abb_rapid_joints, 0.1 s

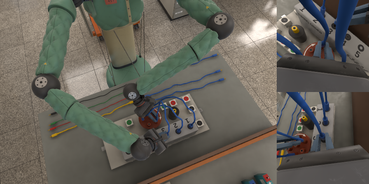R joints 83 29 -94 70 -49 65 -78, 926 -34 1010, -19 69 -70, 96 26 0, 16. L joints 92 15 -110 100 -132 93 122, 820 -46 991, 61 36 -70, 51 -86 0, 11. Torso joints 757. Base. Camera 1082 -183 1952, -42 10 -90, 35 93 -6
T_ROB_R: MoveAbsJ [83.3,29.0,-94.0,69.8,-48.6,65.1,-77.9], vmax, fine, tool0;
T_ROB_R: g_MoveTo 16.5;
T_ROB_L: MoveAbsJ [92.0,14.8,-109.9,100.0,-132.2,93.1,121.8], vmax, fine, tool0;
T_ROB_L: g_MoveTo 11.2;
Set_torso [756.7];
Set_base [0.0,0.0,0.0];

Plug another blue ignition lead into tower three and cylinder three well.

T_ROB_R: MoveAbsJ [83.0,29.0,-94.0,69.8,-48.8,64.9,-78.0], vmax, fine, tool0;
T_ROB_R: g_MoveTo 0.5;
T_ROB_L: MoveAbsJ [91.6,14.7,-110.1,99.8,-132.5,92.9,121.9], vmax, fine, tool0;
T_ROB_L: g_MoveTo 0.2;
